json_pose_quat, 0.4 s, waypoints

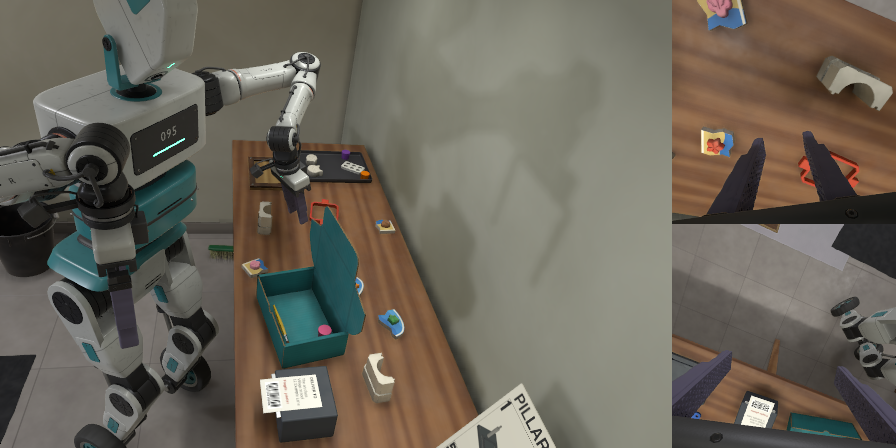R 383 -377 357, 0 0 -100, -77 64 0, 128. L 320 306 104, 13 24 -96, -88 47 0, 47. Base. Camera 850 -768 955, -29 76 -59, 89 44 13
{"right": {"position": [0.383, -0.377, 0.357], "rotation": [0.001, -0.424, 0.906, 0.000], "gripper": 0.128}, "left": {"position": [0.320, 0.306, 0.104], "rotation": [0.119, -0.511, 0.848, 0.069], "gripper": 0.047}, "base": [0.000, 0.000, 0.000]}

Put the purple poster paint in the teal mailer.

{"right": {"rotation": [0.001, -0.424, 0.906, -0.001]}, "left": {"position": [0.292, 0.457, 0.104], "rotation": [0.118, -0.553, 0.821, 0.078]}}
